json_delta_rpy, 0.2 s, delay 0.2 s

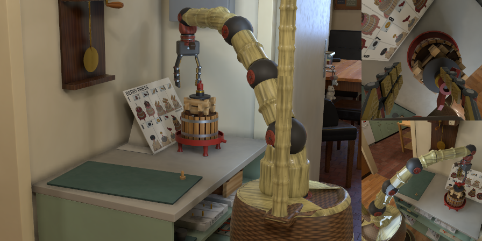R 643 -416 300, -1 0 -100, -69 -72 0, 76. Base. Camera -569 1663 715, 50 -83 -24, -86 -52 0

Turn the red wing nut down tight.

{"arm": {"position": {"x": -25.1, "y": 17.8, "z": 0.9}, "rotation": {"roll": -0.2, "pitch": 0.1, "yaw": 7.5}}}
